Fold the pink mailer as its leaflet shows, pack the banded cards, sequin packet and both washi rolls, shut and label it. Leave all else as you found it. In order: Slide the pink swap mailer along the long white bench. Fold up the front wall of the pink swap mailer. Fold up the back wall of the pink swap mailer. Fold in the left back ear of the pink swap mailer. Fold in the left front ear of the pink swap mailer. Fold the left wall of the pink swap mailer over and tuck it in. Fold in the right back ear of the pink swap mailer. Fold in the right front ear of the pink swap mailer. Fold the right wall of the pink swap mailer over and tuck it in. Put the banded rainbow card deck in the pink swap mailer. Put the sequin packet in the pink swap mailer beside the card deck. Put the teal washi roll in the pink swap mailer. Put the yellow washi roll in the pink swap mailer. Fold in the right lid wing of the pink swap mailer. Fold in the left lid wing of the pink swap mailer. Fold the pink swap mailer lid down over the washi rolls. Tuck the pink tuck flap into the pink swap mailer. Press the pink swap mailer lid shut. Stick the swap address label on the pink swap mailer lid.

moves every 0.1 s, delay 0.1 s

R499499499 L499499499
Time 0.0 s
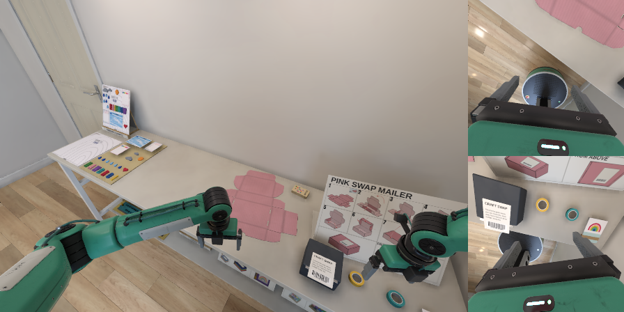C537 R607653316499600501600501493110e647525273 L488662344500600500600500494110e400616316 E504536

E492510
E472533
E450558
E439571
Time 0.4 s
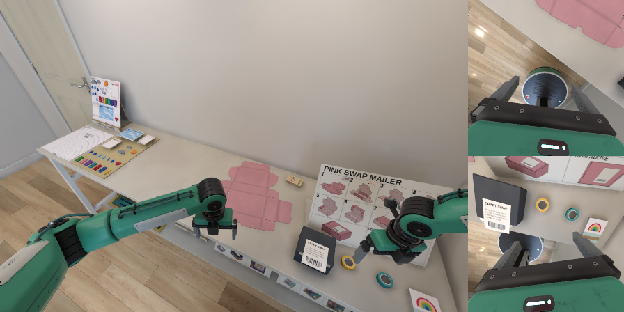C543 R599651327499600500600501503110e643524287 L478660344500600500600500503110e393615308 E499543

E447562
hold
hold
hold
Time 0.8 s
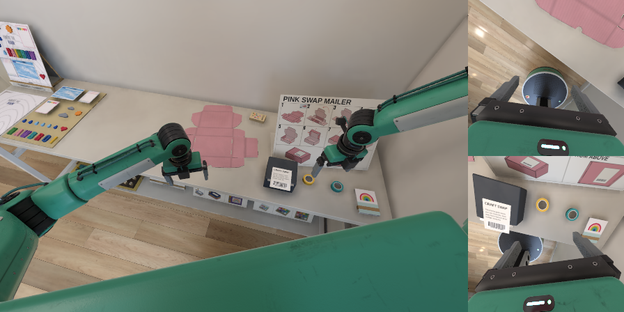C555 R580648345499600500598501521110e631521314 L459657340500600500598500521110e382611289 E488555

hold
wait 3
B501502498
B503509493
B506519485
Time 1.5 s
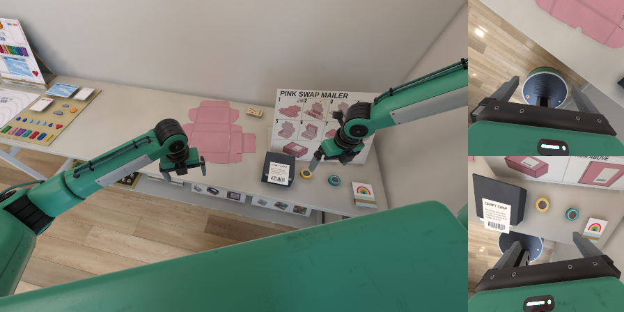C555 R579648346499600500598501521110e629521315 L458657340500600500598500522110e380611290 E488555

B509530476
B512540469
B515549462
B518554457
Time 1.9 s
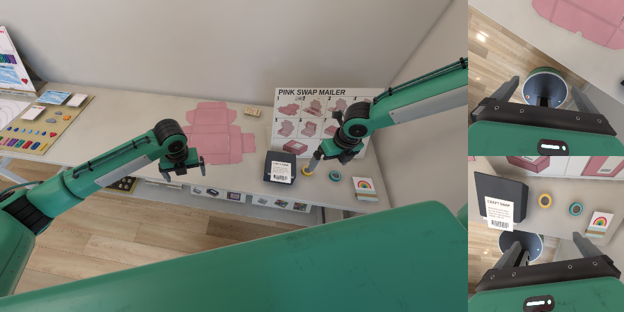C555 R579648346499600500598501521110e628520314 L457657340500600500598500522110e378611291 E488555

B520559452
B521562449
B522563449
B521562451
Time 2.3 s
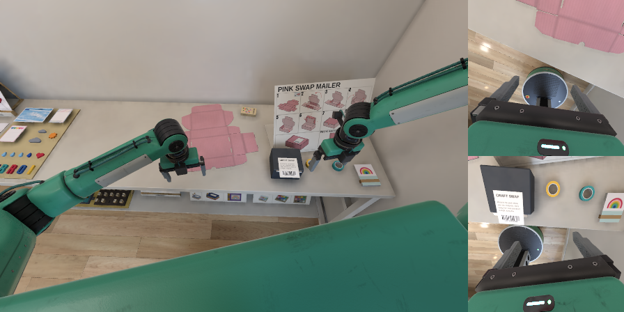C555 R579648346499600500598501521110e628521313 L458657340500600500598500522110e379611292 E488555

B520560452
B518554456
B516549461
B513540468
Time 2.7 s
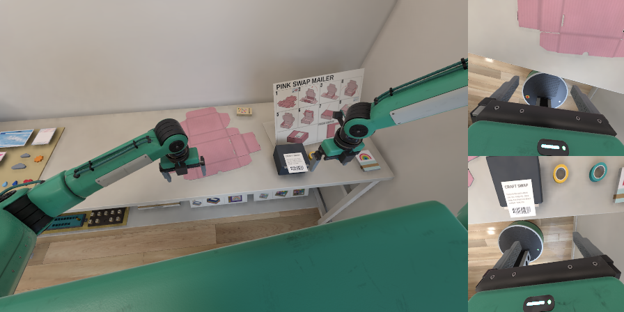C555 R580648346499600500598501521110e630521314 L458657340500600500598500522110e381611291 E488555

B510531475
B506521484
B503510492
hold
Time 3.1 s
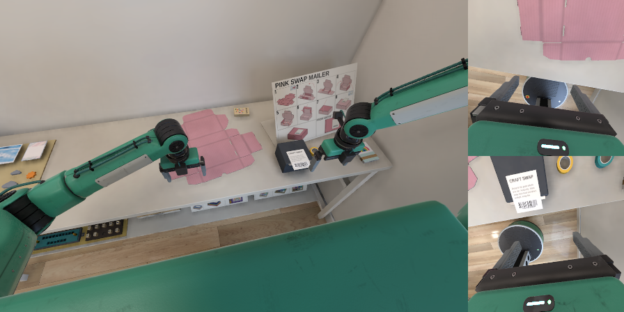C555 R580648346499600500598501521110e632521315 L459657340500600500598500522110e382611289 E488555

hold
hold
hold
hold
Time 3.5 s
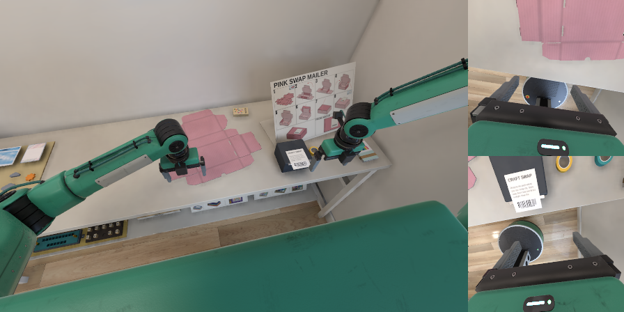C555 R579648346499600500598501521110e630521315 L458657340500600500598500522110e381611289 E488555

L504504521506498501480
L511509544511496503500
L515510555513495504500
L514510556514495505500
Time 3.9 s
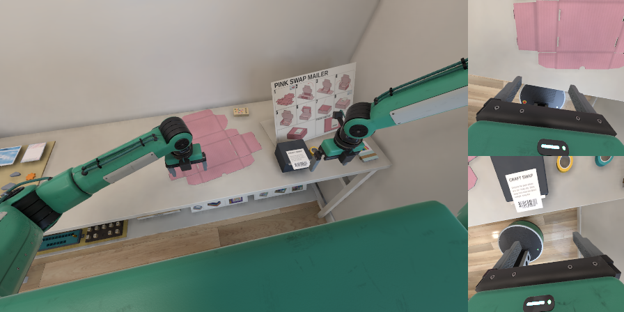C555 R580648346499600500598501521110e631521315 L461660352497599510597501525090e389612295 E488555

L512509554515495505500
L512509554515495504500e530496520
L512508553515495504500
L512508553515495504500
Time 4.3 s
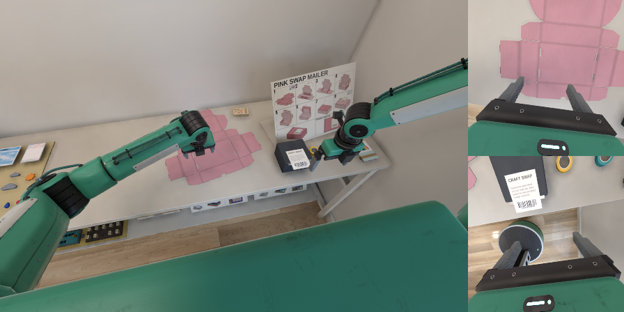C555 R579648346499600500598501521110e630521315 L466665376489595528594501533090e402611303 E488555

L512508549513496504500
L510506541511497503500
L507503529509498502500
L503501517506498501500
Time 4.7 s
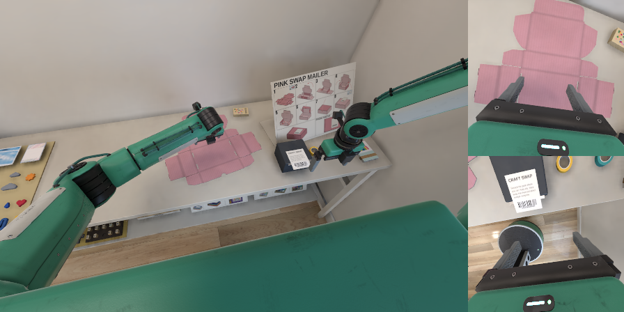C555 R579648346499600500598501521110e630520315 L470668395482588543592501539090e414611308 E488555

L501499507
hold
hold
hold
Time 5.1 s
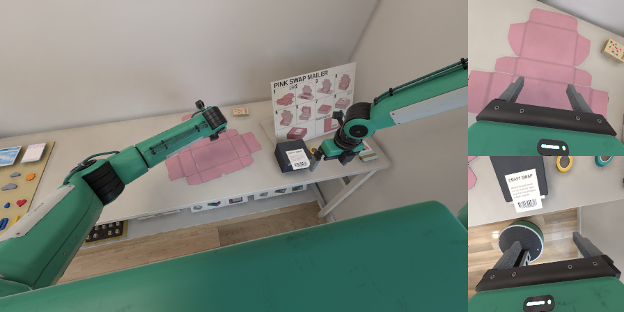C555 R579648346499600500598501521110e630520315 L471668399480587546592500540090e416610309 E488555

hold
L499499499
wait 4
L499498498
hold
hold
hold
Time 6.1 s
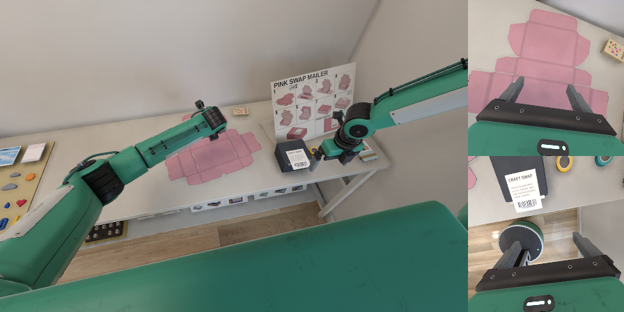C555 R579648346499600500598501521110e630521315 L471668399480587546592500540090e416610309 E488555

hold
R501498499500501500500
R504497500501504500500
R508496501501506500500e508504492
R511496502502508500500e512506489 Le500497502
R513496503502511500500e515508486
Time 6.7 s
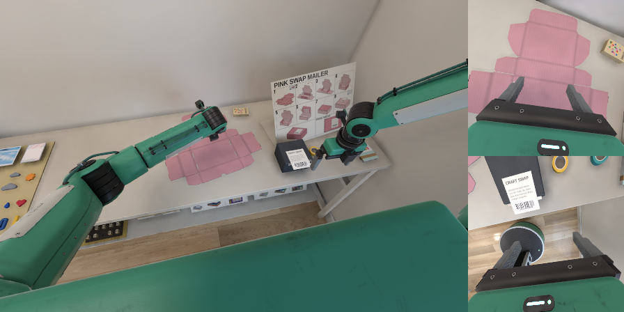C555 R582647346499600501599501515110e634521311 L471668399481587546592500540090e416610309 E488555

R515495503502513500500e517510483
R517495502502515500500e519512480
R518495502502517501500e520515477
R518497501502519502500e521519475
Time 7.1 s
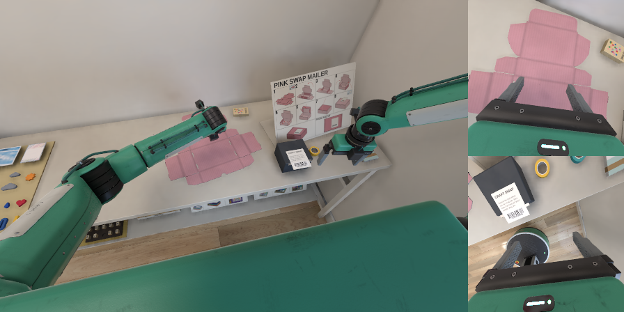C555 R589646348499600504600501494110e643527301 L471668399480587546592500540090e416610309 E488555

R517499500502520503500e522524472
R515501499501522503500e521529473
R512504498500522504500e520535473
R508506497500523505500e517540474
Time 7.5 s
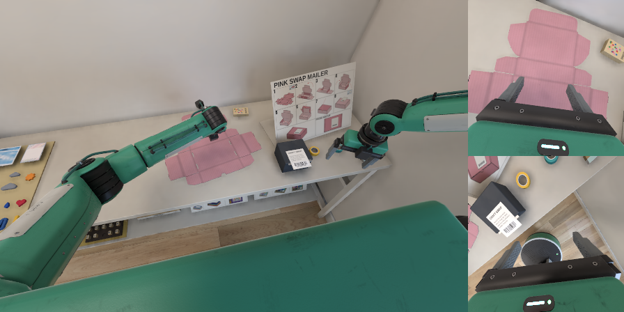C555 R596646349496600507593507464110e652539289 L471668399480587546592500540090e416610309 E488555

R502508497499523506500e514544476
R496511497498523507500e511551477
R490513497497522508500e507557479
R483514498496521508500e502562484
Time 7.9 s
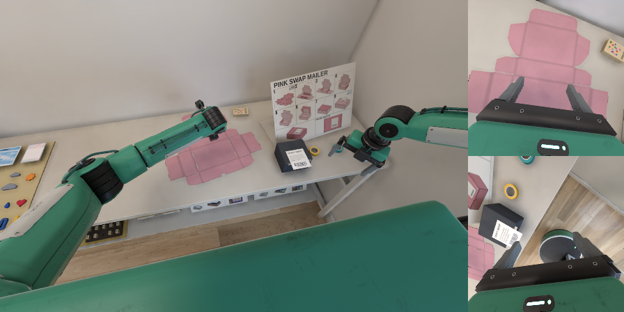C555 R596651349488599507574514435110e657558279 L471668399480587546592500540090e416610309 E488555

R475514500496519509500
R467513503495518509500
R461512504494517509500
R454509506494515509500
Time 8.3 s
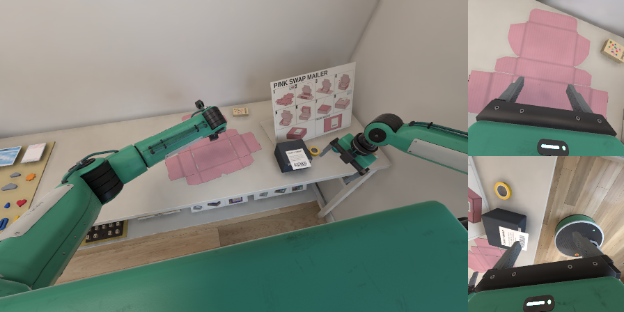C555 R585657350476597504550516415110e653586276 L471668399480587546592500540090e415610309 E488555

R449506507494512509500
R444502508494511509500
R443498509494509508500
R442494509494507507500
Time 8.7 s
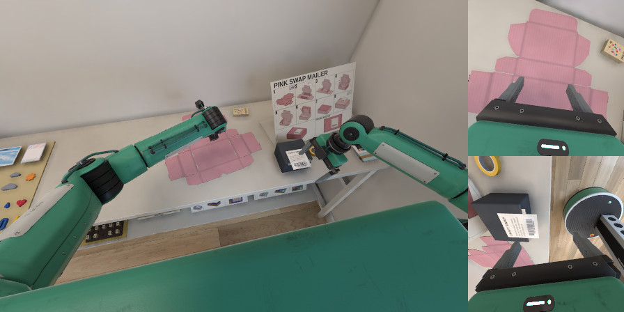C555 R563659353464593500532513406110e641608283 L471668399480587546592500540090e416610309 E488555

R441490508494506506500
R442487507495504506500
R444484505496503505500
R448483503496502504500
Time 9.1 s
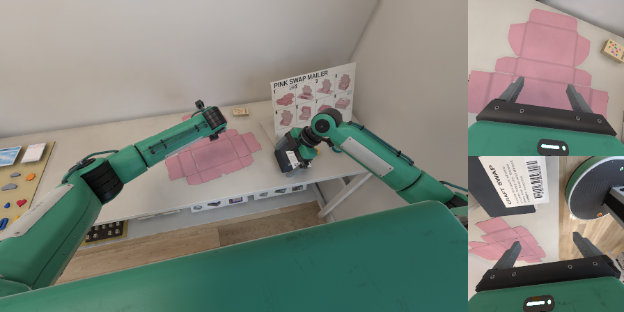C555 R538655357455589495524507403110e625621295 L471668399480587546592500540090e416610309 E488555

R451482502496502503500
R456482502497501502500
R461482501498500501500
R467483499498500501500
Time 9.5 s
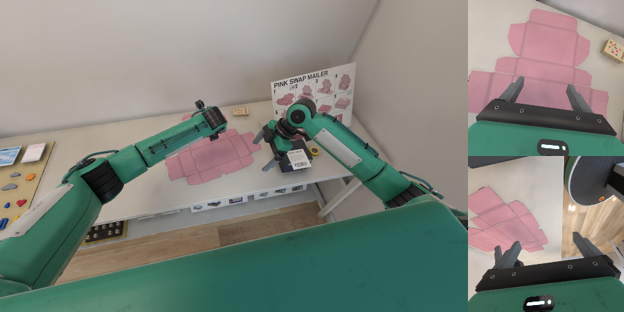C555 R518648358452587491521502402110e611627305 L471668399480587546592500540090e416610309 E488555

R472484498
R477487498
R483491498
R490494499499500500500
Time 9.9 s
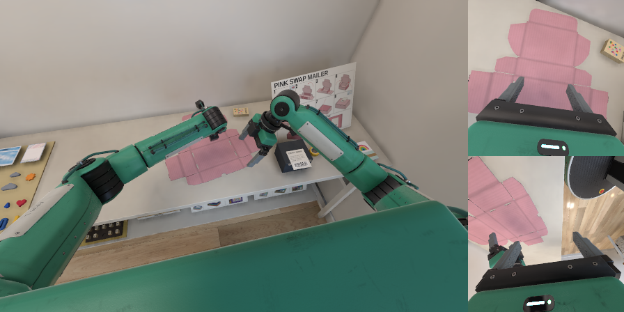C555 R507642358451587490521500402110e603628311 L471668399480587546592500540090e416610309 E488555

R495497499
hold
hold
hold
hold
